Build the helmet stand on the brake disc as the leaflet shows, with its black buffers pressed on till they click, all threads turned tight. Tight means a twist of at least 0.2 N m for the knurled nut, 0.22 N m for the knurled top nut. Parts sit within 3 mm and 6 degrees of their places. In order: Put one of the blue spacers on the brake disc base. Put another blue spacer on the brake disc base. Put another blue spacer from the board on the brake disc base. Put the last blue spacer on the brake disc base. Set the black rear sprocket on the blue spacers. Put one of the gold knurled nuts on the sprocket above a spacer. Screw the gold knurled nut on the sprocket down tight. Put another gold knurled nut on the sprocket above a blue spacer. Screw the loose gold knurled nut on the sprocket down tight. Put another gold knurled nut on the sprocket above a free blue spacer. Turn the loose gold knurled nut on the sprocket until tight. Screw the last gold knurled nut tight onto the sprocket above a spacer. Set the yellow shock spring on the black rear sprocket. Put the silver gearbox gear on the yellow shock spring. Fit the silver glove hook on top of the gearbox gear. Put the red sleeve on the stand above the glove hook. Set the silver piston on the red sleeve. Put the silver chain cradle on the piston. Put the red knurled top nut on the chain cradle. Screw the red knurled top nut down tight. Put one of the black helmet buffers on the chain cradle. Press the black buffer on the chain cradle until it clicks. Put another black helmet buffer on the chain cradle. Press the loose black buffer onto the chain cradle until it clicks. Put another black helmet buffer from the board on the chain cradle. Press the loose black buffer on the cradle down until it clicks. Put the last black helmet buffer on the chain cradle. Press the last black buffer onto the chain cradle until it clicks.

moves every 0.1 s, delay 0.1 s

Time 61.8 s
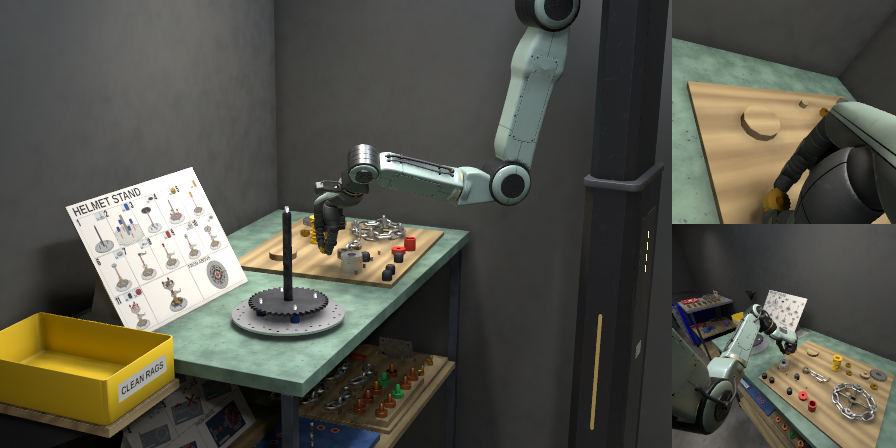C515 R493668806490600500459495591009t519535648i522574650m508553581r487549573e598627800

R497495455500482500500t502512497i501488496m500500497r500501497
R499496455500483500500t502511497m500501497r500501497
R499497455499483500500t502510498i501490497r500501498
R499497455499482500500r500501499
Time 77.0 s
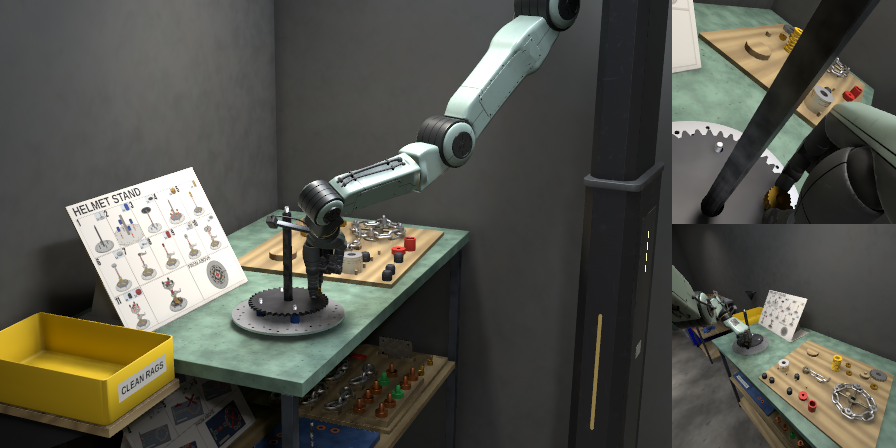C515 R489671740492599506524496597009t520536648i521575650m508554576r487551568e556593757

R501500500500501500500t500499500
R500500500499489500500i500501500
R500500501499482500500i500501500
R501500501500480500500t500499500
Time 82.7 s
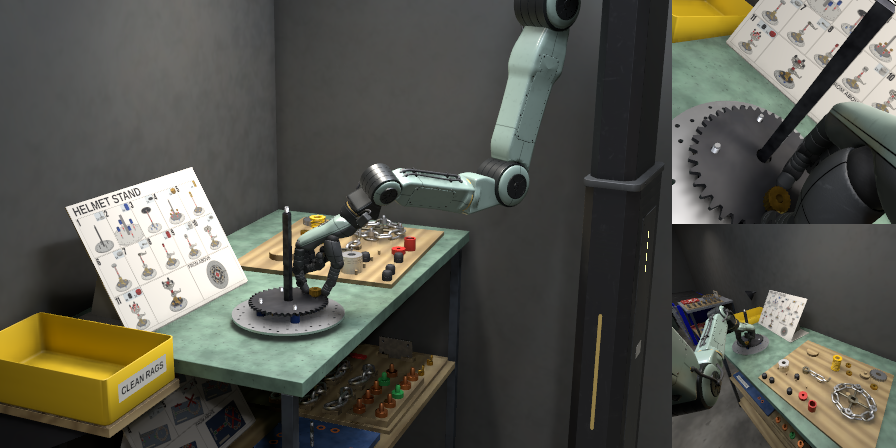C515 R489670741494600493402496519013t520534648i521578650m508553576r487552567e594625789

R500501499499497500500t500501500i500497499
R501500499499515500500t501511497i502486497m499501500r500501500
R501500499500527500500t501520494i503478493m500499496r500500496
R500500499500532500500t502522493i504476492m500500496
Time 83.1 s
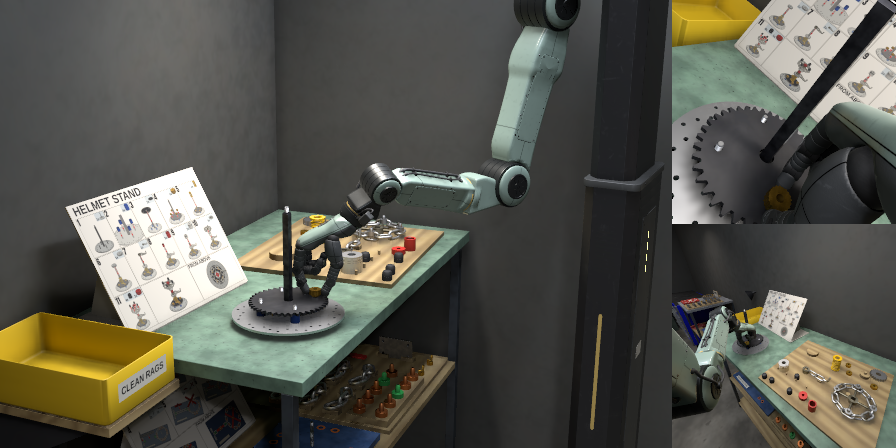C515 R489671741494600492403496525009t520536648i521576650m508553588r487549578e595625790

R501500499500535500500t503522493i504476492m500500496r500500497
R501500499500537500500t505522493m500500496r500500497
R501500499501539499500m500500496r500500497
R501500499501540499500t506520494i503479493m500500496r500501497
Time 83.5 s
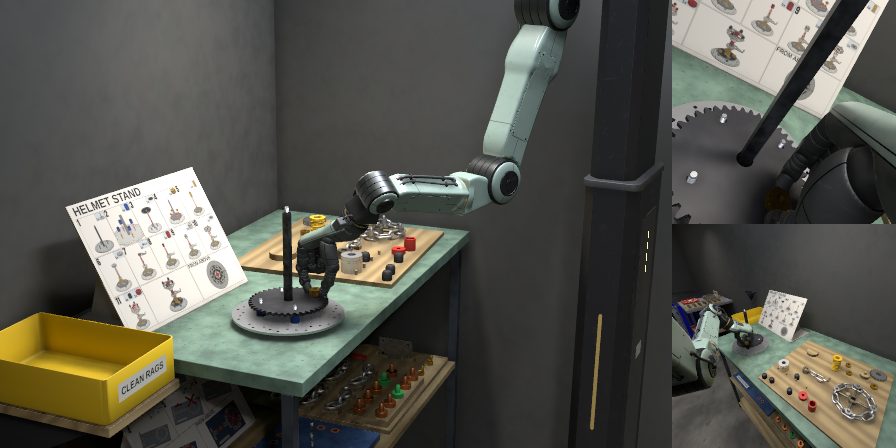C515 R489671740490599496429496570008t518537648i522574650m508552583r487549574e587621780

R501500499501540499500t505518495i502481494m500500496r500501497
R501500499500538499500t505516495i502484494m500500496r500501497
R501500499500535499500t505514496i501485495r500501497
R500500499500532499500t504512497i501487496m500501498
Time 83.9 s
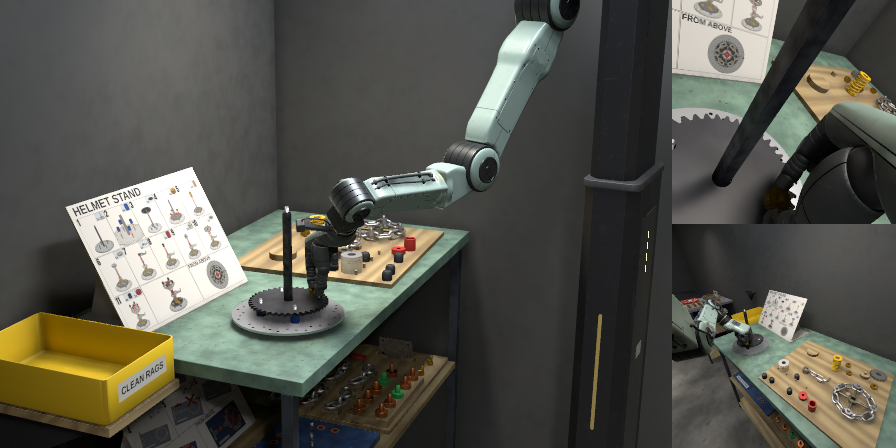C515 R489671740490599502480496598008t519536648i522575650m508553578r487550570e573611767

R500500499500527499500r500501498
R500500499500523499500t503514497i502486496m500501499r500502499
R500500499500521499500
R500500500500517499500t502508498i501492498r499500500
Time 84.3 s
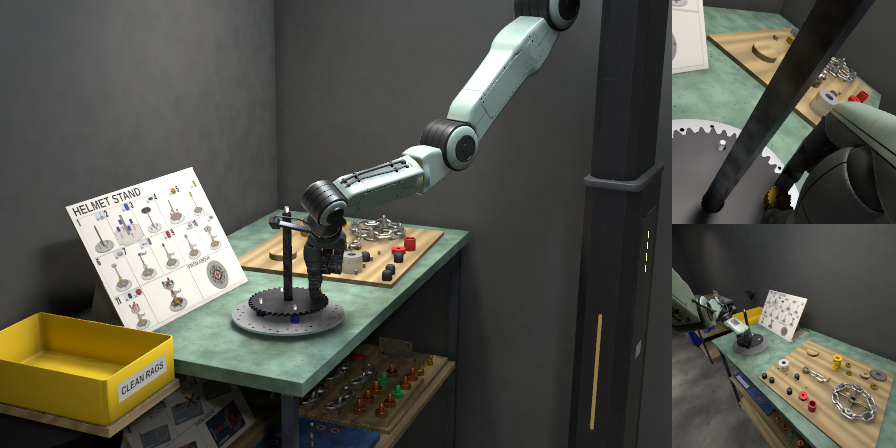C515 R489671740492599506519496598009t520536648i521575650m508554576r487552568e560597758

R500500500500511499500t500501500i500499500r500499500
R500500500500502500500t500499500i500501500
R500500500500491500500
R501500501500483500500t500499500
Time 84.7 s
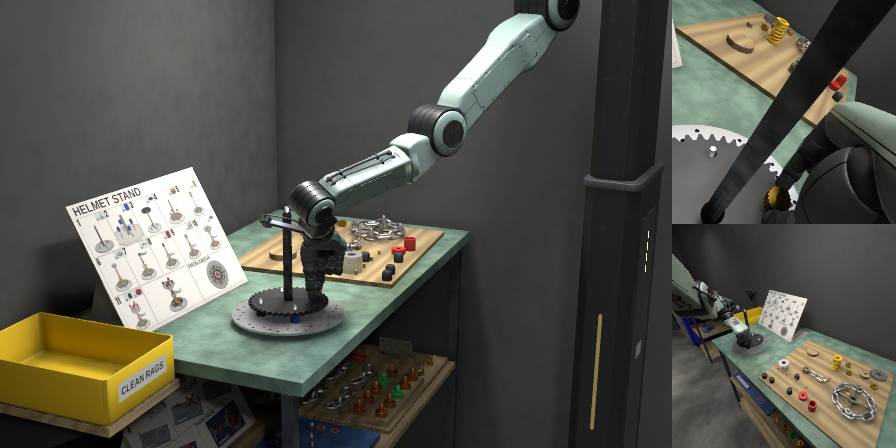C515 R489671740493600507529496595012t520535648i521577650m508554576r486551568e553589755

R501500501500480500500t500499500i500500499
R500500501500478500500t500499499
R500500501500473500500
R500500501500470500500
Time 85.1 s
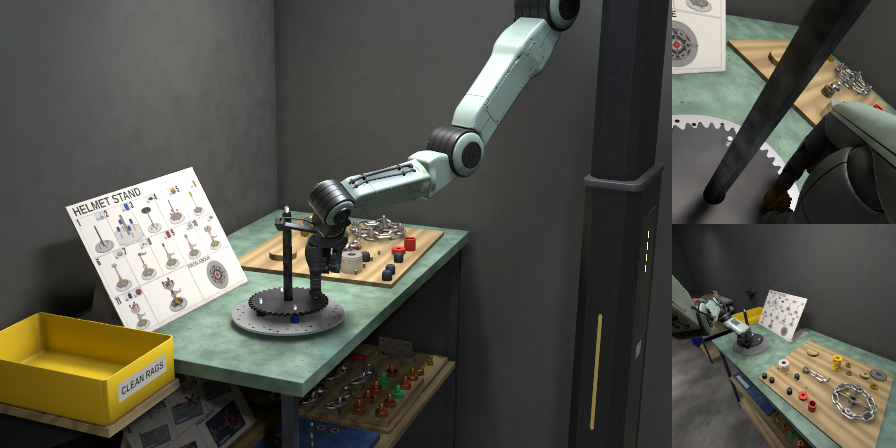C515 R489671740492600504498496600013t520534648i521578649m508554576r487551568e563601760

R500500501500467501500t500501500
R500500501500464501500
R501500501500462501500
R500500501499461501500m500499513r500497512
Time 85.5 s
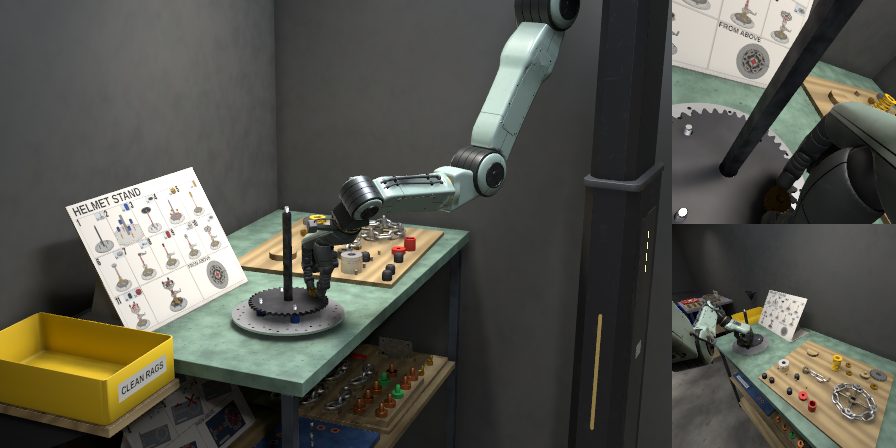C515 R489671740491600499449496586013t520534648i521578649m508554576r487551568e577614770

R499501501499461501500t500505499i501494499m500499511r500498509
R499500501500462501500t501510498i502489498m500500504r500500504
R500500501500464501500t500509498i501491498m500500496r500500497
R499500500499466501500t500507499i501493498m500500496r500500497
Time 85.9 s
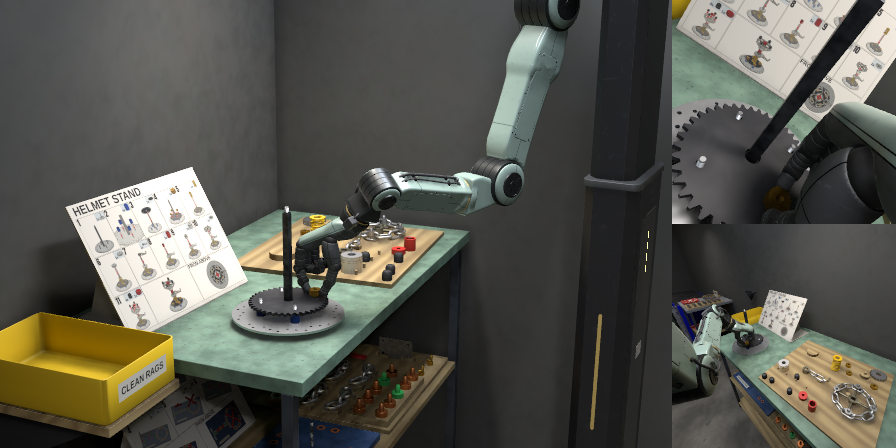C515 R489671741493600495410496543009t520536648i521576649m508553584r487549575e590623784

R499500500499471500500t500510498i501489497m500500496r500500497
R500500500499482500500t501518495i503482494m500500496r500501497
R500500500499496500500t502522493i504478493r500501497
R500500500499513500500t501523493i504477492m500501497r500501497
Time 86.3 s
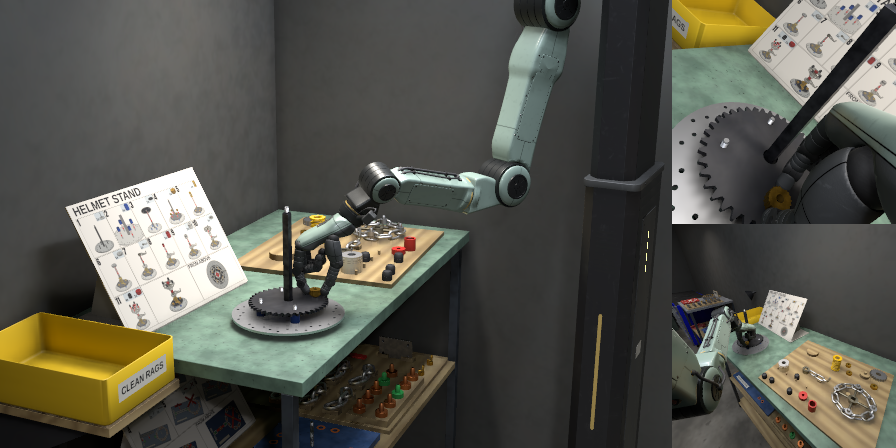C515 R489671741495600492401496510008t520537648i521576649m509553579r487549571e595625791

R501500499500526500500
R501501499500532500500t502522493m500501498r500501498
R501501499500535500500t503520494i503479493r500501498
R501500500501537500500t504518494i503481494r500501499
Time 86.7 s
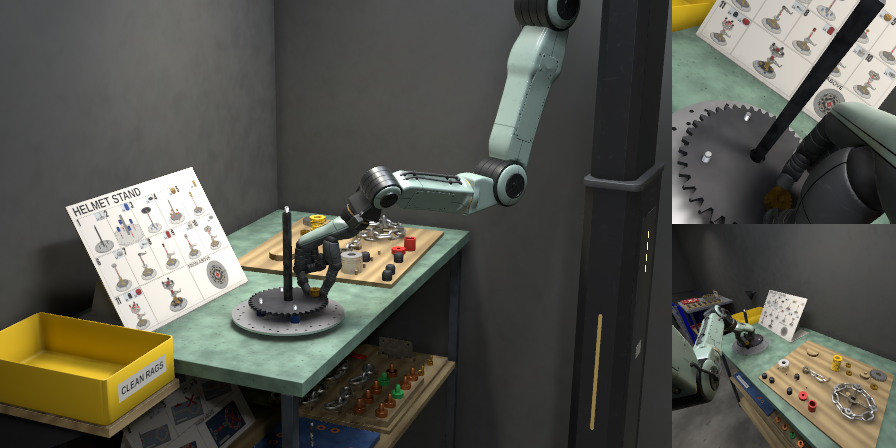C515 R489671740492599493412496547008t519537648i521575649m509554576r487551568e592624786

R501500499501538500500t503517495i502482494
R500501499501539499500t502516495i502483494
R500501499500540499500i502484495
R501500499500538499500
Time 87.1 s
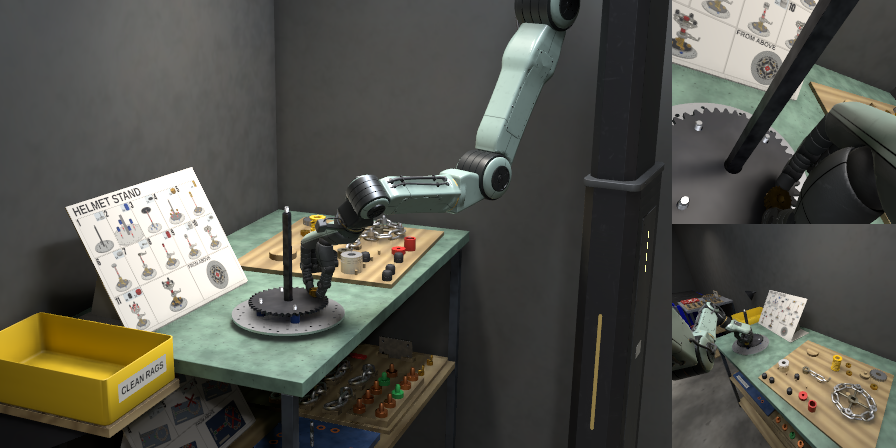C515 R489671740490599499452496588009t520537648i521575649m509554576r487551568e581617774

R501500499501535499500
R500500500501532499500
R500500500500527499500
R500500500500523499500
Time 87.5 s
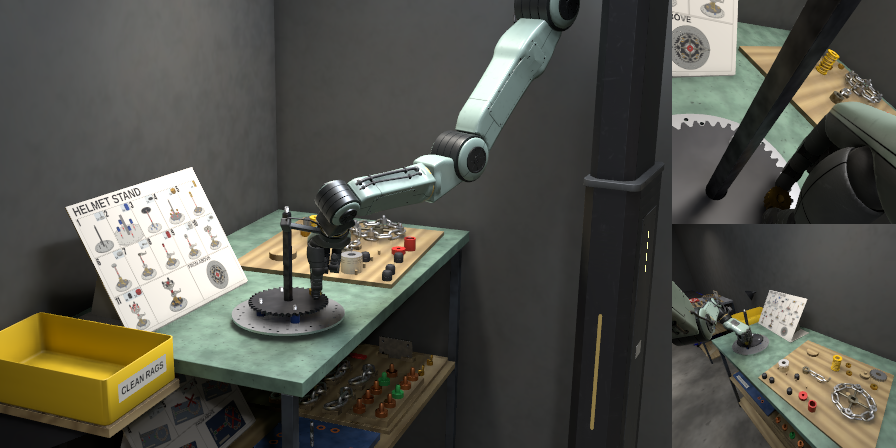C515 R489671740490599504501496600009t520537648i521575650m509554576r487551568e566604762

R500500500500521499500
R500500500499517499500
R501500500499510499500
hold
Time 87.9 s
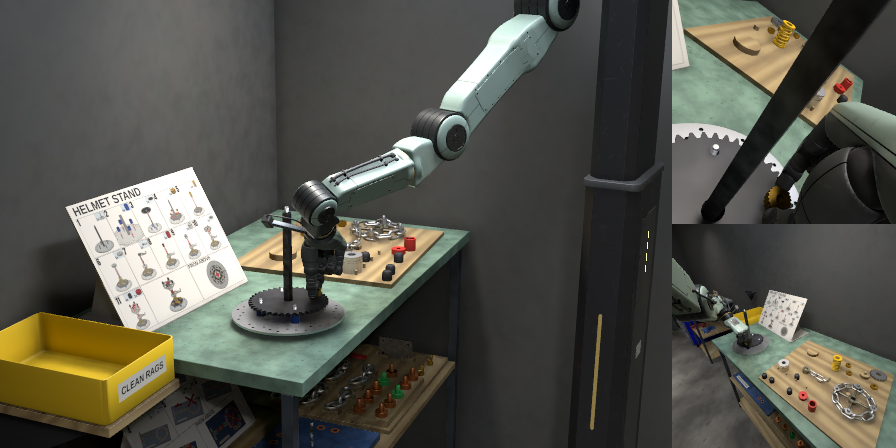C515 R489671740493600506529496596009t520537648i521575650m509554576r487551568e555591756

hold
R501500501500502500500t502515496
Rt501507498i501493498
R500500500500494500500t499500500i500501500
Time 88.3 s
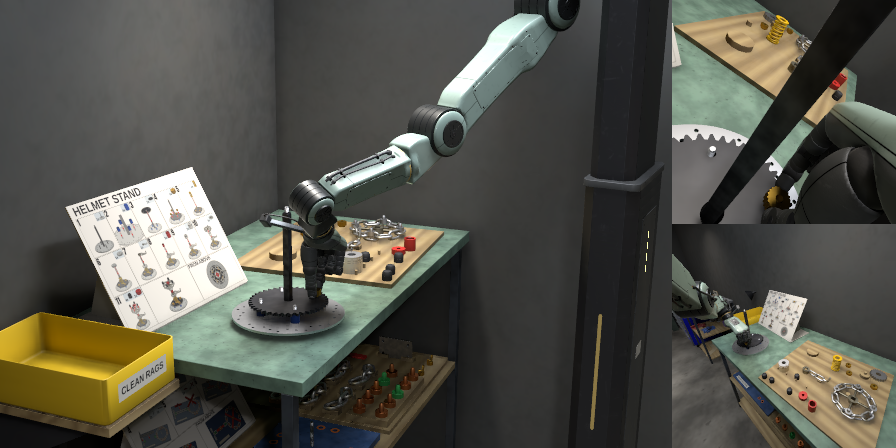C515 R489671740493600506532496595009t520536648i521575650m509554576r487551568e553589755

R500500500500485500500
R501500501500481500500t500499500i500501500
R501500501500479500500t500499500
R500500501500475501500
